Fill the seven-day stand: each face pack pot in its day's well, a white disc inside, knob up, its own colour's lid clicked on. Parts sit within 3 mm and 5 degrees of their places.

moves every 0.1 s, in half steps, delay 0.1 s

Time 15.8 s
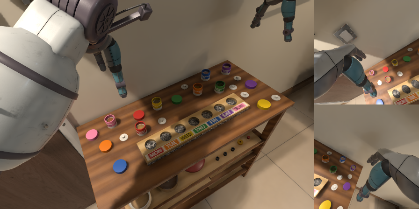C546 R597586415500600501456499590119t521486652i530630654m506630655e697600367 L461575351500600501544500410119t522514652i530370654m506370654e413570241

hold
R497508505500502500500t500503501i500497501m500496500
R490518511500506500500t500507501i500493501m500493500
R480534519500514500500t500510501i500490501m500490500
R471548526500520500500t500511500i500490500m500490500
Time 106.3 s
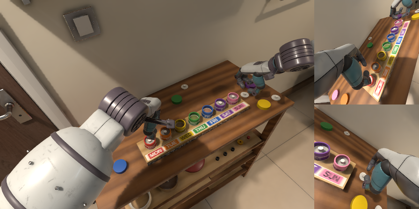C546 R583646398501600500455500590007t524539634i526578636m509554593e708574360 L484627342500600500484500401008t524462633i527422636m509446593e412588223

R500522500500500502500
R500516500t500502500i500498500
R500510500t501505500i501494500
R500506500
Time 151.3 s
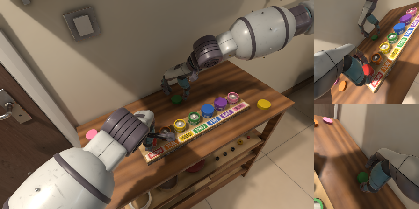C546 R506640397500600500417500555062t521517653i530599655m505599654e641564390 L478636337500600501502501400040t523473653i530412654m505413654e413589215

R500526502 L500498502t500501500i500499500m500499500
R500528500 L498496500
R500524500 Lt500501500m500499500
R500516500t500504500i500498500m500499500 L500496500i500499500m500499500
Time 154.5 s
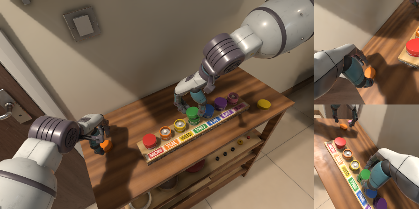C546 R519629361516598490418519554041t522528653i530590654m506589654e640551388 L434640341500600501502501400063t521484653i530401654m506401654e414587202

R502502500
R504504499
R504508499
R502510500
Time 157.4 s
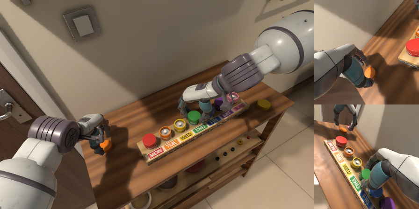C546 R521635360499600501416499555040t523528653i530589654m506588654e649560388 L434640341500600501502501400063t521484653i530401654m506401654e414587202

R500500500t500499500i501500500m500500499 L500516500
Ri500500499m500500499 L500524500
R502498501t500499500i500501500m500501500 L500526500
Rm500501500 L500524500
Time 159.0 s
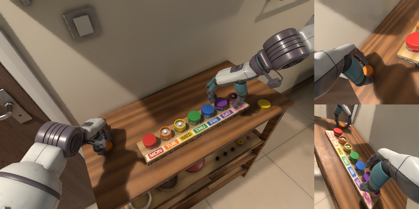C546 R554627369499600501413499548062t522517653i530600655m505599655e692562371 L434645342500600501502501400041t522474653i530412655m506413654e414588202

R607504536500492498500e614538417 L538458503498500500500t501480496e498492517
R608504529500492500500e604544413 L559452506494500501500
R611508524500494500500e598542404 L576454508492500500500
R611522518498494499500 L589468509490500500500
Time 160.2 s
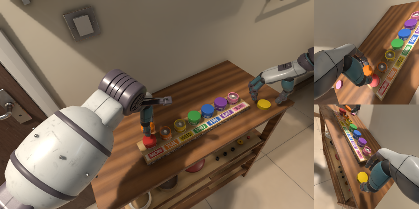C546 R595640379500600500408500540062t522517653i530599655m505599655e728580336 L483625346500599484502484401041t521474653i530413655m506414654e413587239

L565504507494500499500e509502562
L540518503
L519522502
L504518499
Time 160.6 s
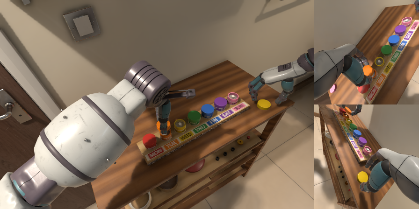C546 R595640379500600501408500540062t522517653i530599655m505599655e728580336 L492627347500598481502481402041t521474653i530413655m506414654e414588248

L500510500
hold
L500504500
L500502500
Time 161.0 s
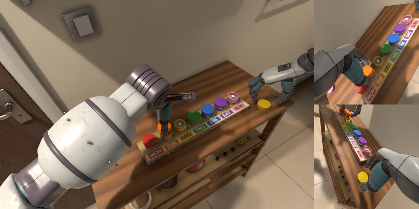C546 R595640379500600501408500540062t522517653i530599655m505599655e728580336 L492629347500598481502481402041t521474653i530413655m506414654e414588248

hold
hold
L500502500
L500506502
L500510502
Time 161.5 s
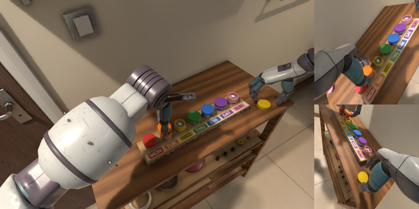C546 R595640379500600501408500540062t522517653i530599655m505599655e728580336 L492629347500598481502481402041t521474653i530413655m506414654e414589248

L502512500
L501510496
L500506492
L500504490
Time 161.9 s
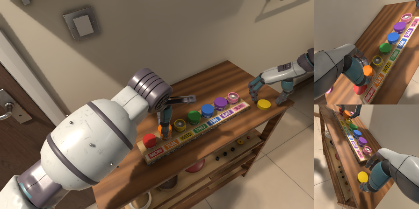C546 R595640379500600501408500540062t522517653i530599655m505599655e728580336 L493632346500598481502481402041t521474653i530413655m506414654e414590247

L500504492506500499500
L501506494510500500500
L499506496516500500500
L501508496520500499500
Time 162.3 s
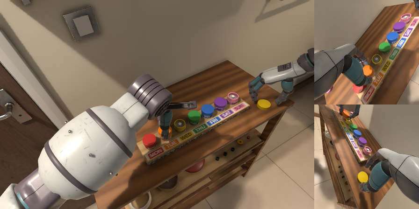C546 R595640379500600501408500540062t522517653i530599655m505599655e728580336 L493633345500599488501488401041t521474653i530413655m506414654e414591242

L499508496520500499500
L499508496518500500500
L500510498513500501500
L500512498t503480496
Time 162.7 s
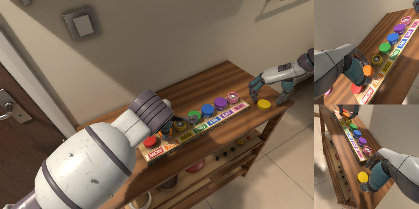C546 R595640379500600501408500540062t522517653i530599655m505599655e728580336 L493634345500600501501501400041t521474653i530413655m506414654e413593235

L500514500
L500518500
L500520500
L500520500
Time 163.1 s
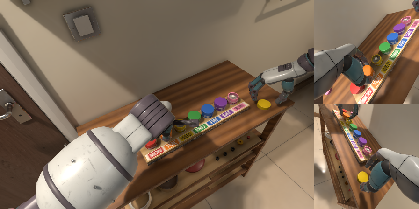C546 R595640379500600501408500540062t522517653i530599655m505599655e728580336 L493635345500600502501502400040t522475653i530414655m506415654e413594235

L498500500500500500500
L498500500
hold
hold
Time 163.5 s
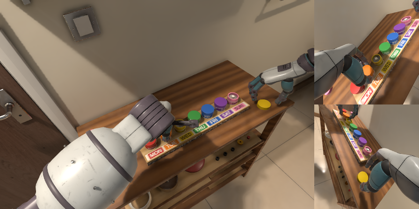C546 R595640379500600501408500540062t522517653i530599655m505599655e728580336 L492635345500600502501502400040t522475653i530414655m506415654e413594234

hold
hold
R500508500 L500500500498500499500t500482496i499512497
R500516500 L500498500t500492499i500505499m500503499
R500524500 Lt500501500i501500500m500499500
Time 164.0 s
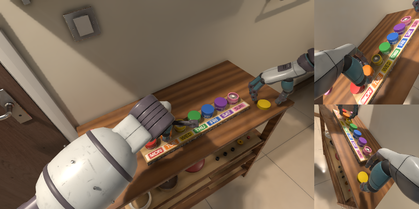C546 R595641379500600501408500540062t522517653i530599655m505599655e728580336 L492635345500600501501501400040t522475653i530414655m506414654e413594235

R500526500 L500498500i500499500
R500524500 L500496500m500499500
R500518500t500503500i500498500m500498500 Lt501500500i499499500m500499500
R500510500t500506500i500495500m500495500 L500492500t500501500i500498500m500498500
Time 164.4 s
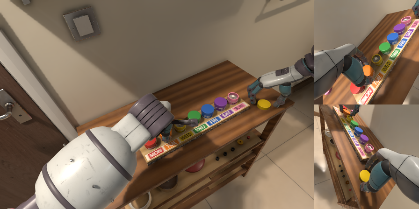C546 R595646379500600501408500540062t522517653i530599655m505599655e728580337 L493635345501600501501501400044t522477654i530412655m505413654e413594235

R502506500t500509500i500492500m500492500 L498484500t500505500i500493500m500493500
R502504500t500511500i500489500m500490500 L486470503t499509500i500490500m500490500
Rt500511500i500488500m500490500 L466462506i500491500m500491500
Rt500503500i500494500m500495500 L436472509500506500500t499503500
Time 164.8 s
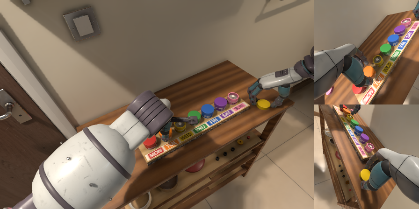C546 R595646379499600501408499540044t522527653i530592655m506589655e728581336 L491630346500600501501501400059t522483654i530403655m505404654e413591233

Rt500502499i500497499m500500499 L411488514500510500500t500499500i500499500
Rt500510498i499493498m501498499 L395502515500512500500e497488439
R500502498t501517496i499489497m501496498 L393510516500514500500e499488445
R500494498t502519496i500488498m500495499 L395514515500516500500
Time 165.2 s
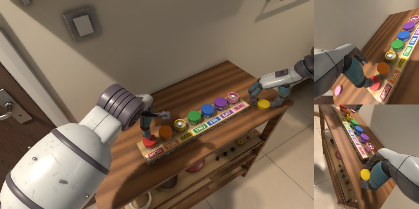C546 R595646379500600501408499540042t521527653i530590655m506588654e728580336 L472628348500600501494501400062t522484654i530401655m505401654e412589222

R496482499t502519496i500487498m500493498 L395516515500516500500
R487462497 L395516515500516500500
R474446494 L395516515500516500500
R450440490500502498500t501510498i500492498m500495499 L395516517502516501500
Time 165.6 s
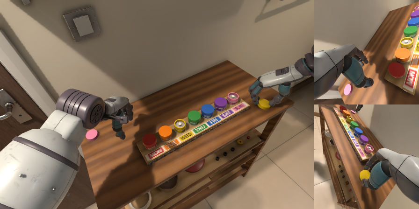C546 R593641378500600501408500540018t523542650i530579653m506582653e726579338 L451631351501600500482500402062t522483654i530401655m505401654e413590217

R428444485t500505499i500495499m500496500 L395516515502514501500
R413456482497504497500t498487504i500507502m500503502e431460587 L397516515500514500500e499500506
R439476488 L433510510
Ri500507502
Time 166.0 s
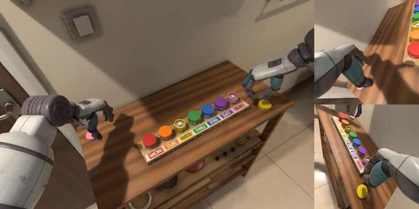C546 R579631375502600499409502542019t522541652i530579653m506581654e715573353 L429634354501600501472501404062t522483654i530401655m505401654e413590217

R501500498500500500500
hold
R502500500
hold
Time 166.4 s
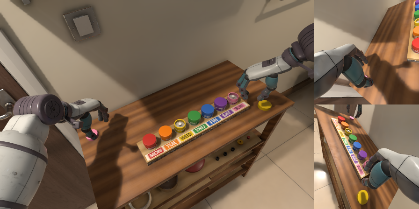C546 R578630375502600499409502542030t521533653i530583655m506583654e715573353 L429634354500600501472501404062t522483654i530401655m505401654e413590217

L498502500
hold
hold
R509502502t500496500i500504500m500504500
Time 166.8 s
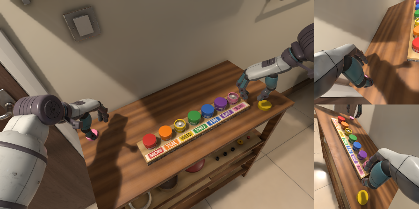C546 R578630375502600499409502542030t521533653i530583655m506583654e715573353 L429634354500600501472501404062t522483654i530401655m505401654e413590217

R522508507t500493500i500507500m500507500
R542514510500498502500t500490500i500510500m500510500
R560518510501496504500t500489500i500511500m500511500
R566522509t500490500i500509500m500509500
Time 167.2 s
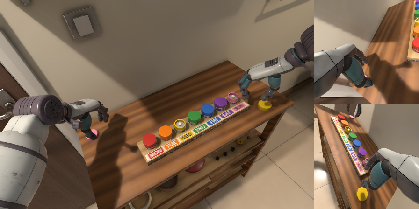C546 R584632376501600500409501541047t521525653i530592655m506592654e721576345 L428634354500600501472501404062t522483654i530401655m505401654e413590217

R562526508500498502500
R543526506
R524524505
R509518502502500500500
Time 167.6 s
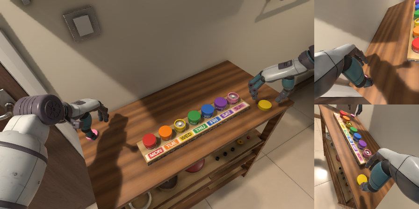C546 R595637378500600500408500540062t521517653i530599655m506599654e728580336 L429634354500600501472501404062t522483654i530401655m505401654e413590217

R502512501
R500506500500500500500
hold
hold
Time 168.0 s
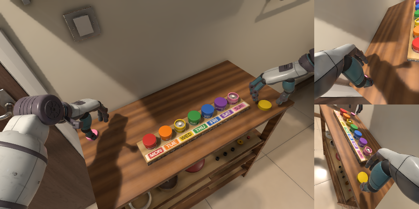C546 R595640378500600501408500540062t521517653i530599655m506599654e728580335 L429634354500600501472501404062t522483654i530401655m505401654e413590217

hold
R500506500 L486502501500502500500
R500516500 L472504505
R500526500 L462506505500504500500
R498528500 L462508505
